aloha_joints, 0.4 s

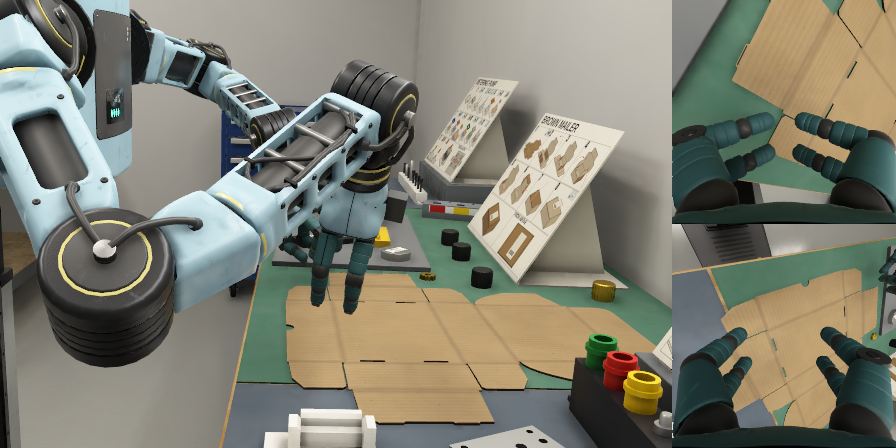R joints 29 42 -26 120 78 -100 -23, 397 -135 122, -5 45 -89, 27 87 42, 76, tips 19 -46 131, 19 46 131, -19 46 131, -19 -46 131. L joints 77 74 -103 136 -127 55 14, 394 187 40, 35 -23 -91, 46 -80 38, 17, tips 19 17 109, 19 -16 109, -19 -16 109, -19 16 109. Torso joints 733. Base. Camera 315 -925 357, 9 97 -22, 100 -8 4
[1.341, 1.288, -1.800, 2.369, -2.220, 0.953, 0.241, 0.15, 0.019, 0.017, 0.109, 0.019, -0.016, 0.109, -0.019, -0.016, 0.109, -0.019, 0.016, 0.109, 0.509, 0.735, -0.459, 2.099, 1.369, -1.753, -0.397, 0.68, 0.019, -0.046, 0.131, 0.019, 0.046, 0.131, -0.019, 0.046, 0.131, -0.019, -0.046, 0.131, 0.733, 0.000, 0.000, 0.000]

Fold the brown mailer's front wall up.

[1.340, 1.289, -1.801, 2.370, -2.221, 0.951, 0.240, 0.15, 0.019, 0.017, 0.110, 0.019, -0.017, 0.109, -0.019, -0.017, 0.109, -0.019, 0.017, 0.109, 0.940, 0.544, -1.015, 2.076, 1.235, -1.706, -0.167, 0.68, 0.019, -0.046, 0.131, 0.019, 0.046, 0.131, -0.019, 0.046, 0.131, -0.019, -0.046, 0.131, 0.733, 0.000, 0.000, 0.000]
